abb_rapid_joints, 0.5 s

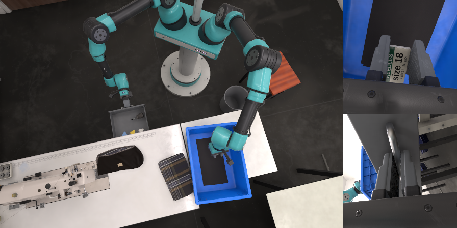R joints 24 69 91 116 57 91, 686 -206 25, 79 58 -21, -17 -12 -98, 8. L joints 17 47 69 138 -41 44, 766 442 245, 33 25 -91, 61 -79 0, 27. Camera 882 216 1323, -20 -9 -98, -40 92 0
T_ROB_R: MoveAbsJ [23.9,69.4,91.4,116.3,57.0,91.0], vmax, fine, tool0;
T_ROB_R: g_MoveTo 7.8;
T_ROB_L: MoveAbsJ [16.7,46.5,69.1,138.4,-40.8,43.6], vmax, fine, tool0;
T_ROB_L: g_MoveTo 26.8;

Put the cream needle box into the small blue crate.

T_ROB_R: MoveAbsJ [24.0,69.5,91.3,116.5,56.9,90.9], vmax, fine, tool0;
T_ROB_R: g_MoveTo 0.5;
T_ROB_L: MoveAbsJ [19.6,55.8,63.7,136.1,-36.1,44.8], vmax, fine, tool0;
T_ROB_L: g_MoveTo 0.1;
